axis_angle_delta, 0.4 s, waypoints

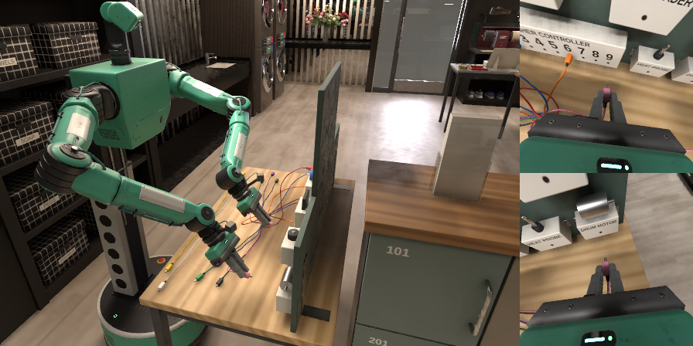R 667 -407 925, 63 -5 -77, -8 -100 0, 13. L 670 -157 942, 65 3 -76, 4 -100 -1, 13. Base. Camera 954 -1148 1649, -27 85 -45, 96 29 -1

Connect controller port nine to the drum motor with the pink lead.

right position: 5.5 0.2 -3.9; rotation: 0.03 0.05 1.00 3.8; gripper: 0.0
left position: 5.5 0.1 -5.4; rotation: -0.06 -0.01 -1.00 1.5; gripper: 0.0
base: 0.0 0.0 0.0
